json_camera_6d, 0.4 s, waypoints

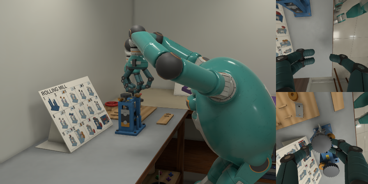R -30 -11 1726, 1 97 23, 83 12 -54, 41, tips 0 -31 145, 12 29 146, -12 24 145. L 0 -13 1416, 1 98 21, 90 8 -42, 34, tips 0 26 130, 12 -25 130, -12 -25 130. Base. Camera 1369, -1 -98 -22
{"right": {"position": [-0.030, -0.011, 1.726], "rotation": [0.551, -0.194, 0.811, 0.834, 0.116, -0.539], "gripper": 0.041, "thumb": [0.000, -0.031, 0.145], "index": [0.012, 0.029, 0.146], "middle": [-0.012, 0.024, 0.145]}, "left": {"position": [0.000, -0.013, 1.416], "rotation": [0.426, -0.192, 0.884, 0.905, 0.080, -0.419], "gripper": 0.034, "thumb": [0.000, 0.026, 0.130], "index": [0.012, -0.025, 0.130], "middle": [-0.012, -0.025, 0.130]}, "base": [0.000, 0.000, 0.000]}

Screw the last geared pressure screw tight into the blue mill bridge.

{"right": {"position": [-0.025, -0.011, 1.726], "rotation": [0.703, -0.171, 0.690, 0.711, 0.153, -0.686], "gripper": 0.026, "thumb": [0.000, -0.007, 0.137], "index": [0.012, 0.010, 0.141], "middle": [-0.012, 0.010, 0.141]}, "left": {"position": [0.001, -0.013, 1.416], "rotation": [0.426, -0.192, 0.884, 0.905, 0.081, -0.419], "gripper": 0.034, "thumb": [0.000, 0.026, 0.130], "index": [0.012, -0.025, 0.130], "middle": [-0.012, -0.025, 0.130]}, "base": [0.000, 0.000, 0.000]}
